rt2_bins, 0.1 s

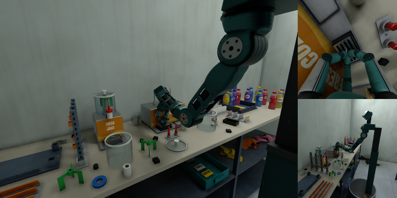R 570 -36 55, 6 1 -100, -51 86 -2, 1, tips 0 -7 151, 10 6 152, -6 4 151. Base. Camera -185 466 452, 86 -45 -24, -47 -88 -4

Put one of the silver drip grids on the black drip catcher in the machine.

0 127 128 127 128 128 128 255 128 127 128 128 128 128 128 128 128 128 128 128
